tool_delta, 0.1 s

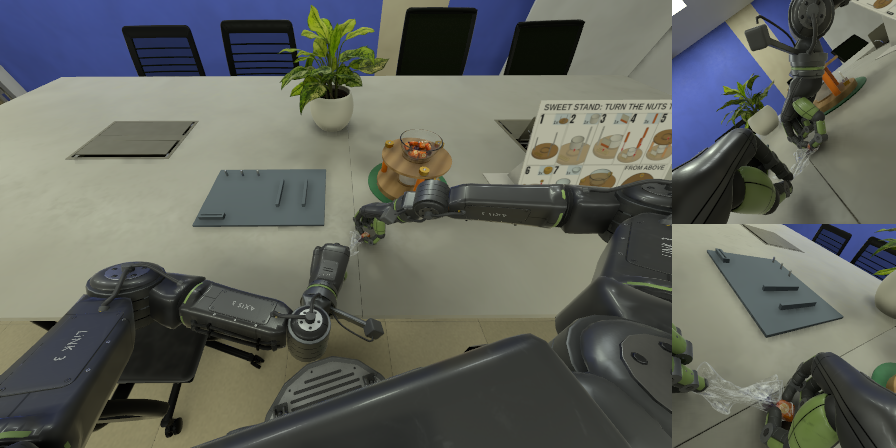R 77 506 371, -22 96 -18, -60 1 80, 5, tips 27 32 108, 18 58 108, 7 45 63, -10 43 56, -22 42 51. L 16 481 283, 13 82 56, -18 58 -80, 0, tips 12 -46 123, 17 -58 127, 6 -45 63, -11 -43 56, -22 -42 51. Base. Head -16 50. Camera 506, 0 77 64, 100 0 0

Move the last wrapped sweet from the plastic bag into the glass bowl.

R486502499500499503496t492509495i501494497m500500500r500500500l501499501 L498504497499499500501t507474486i506539481m500500500r500500500l500500500 B500500500
